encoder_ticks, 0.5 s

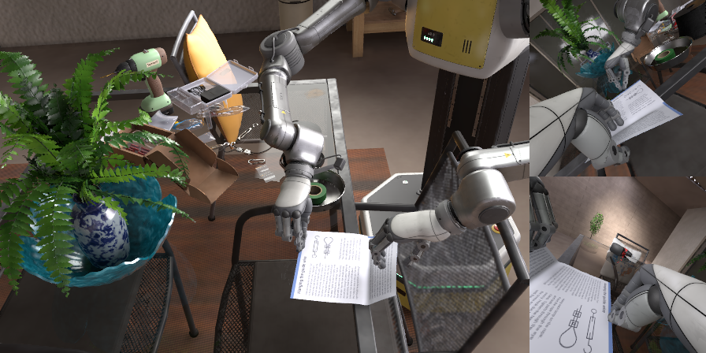R joints 66 26 -65 65 -140 31 -131, 773 78 744, 25 29 -92, 87 34 34, 0, tips 17 43 135, 18 56 136, 7 47 80, -11 43 71. L joints 57 67 -68 100 93 -32 -15, 684 267 772, 10 -14 -98, -60 78 -17, 36, tips 14 -25 134, 25 -76 136, 6 -77 135, -11 -77 131. Torso joints 592. Camera 1313 649 1554, -50 -61 -61, -73 67 -8
2804,2340,1303,2788,459,2405,553,0,17,43,135,18,56,136,7,47,80,-11,43,71,2702,2815,1275,3189,3101,1687,1878,36,14,-25,134,25,-76,136,6,-77,135,-11,-77,131,592

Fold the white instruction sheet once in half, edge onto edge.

2800,2336,1301,2780,454,2397,553,0,19,57,130,21,40,130,7,47,75,-11,44,67,2755,2745,1249,3130,3072,1635,1915,16,15,-35,134,25,-65,136,6,-66,135,-12,-66,131,592
